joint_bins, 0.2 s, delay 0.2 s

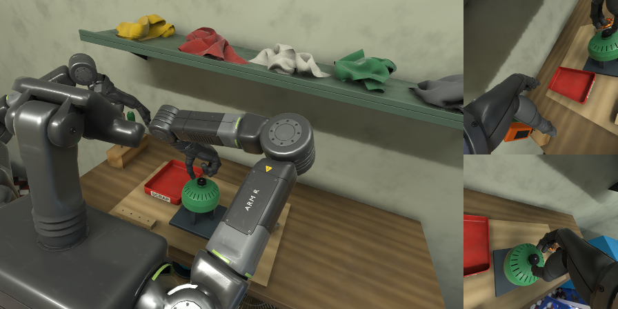R joints 133 12 -104 106 92 -99 126, 450 -34 203, 0 -1 -100, 77 -64 0, 37, tips 15 21 124, 24 73 125, 6 73 125, -10 40 66, -22 39 60. L joints 103 61 -63 103 94 -83 10, 498 257 256, 0 0 -100, -82 57 0, 96, tips 15 12 123, 21 -106 124, 4 -106 125, -13 -107 122, -28 -104 102. Torso joints 201. Base. Camera -126 -300 711, 79 24 -56, 36 -93 11

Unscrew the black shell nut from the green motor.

126 128 127 130 126 129 131 98 128 128 128 128 128 128 128 128 128 128 128 128 128 128 128 128 128 128 128 128 128 128 255 128 128 128 128 128 128 128 128 128 128 128 128 128 128 128 128 128 128 128
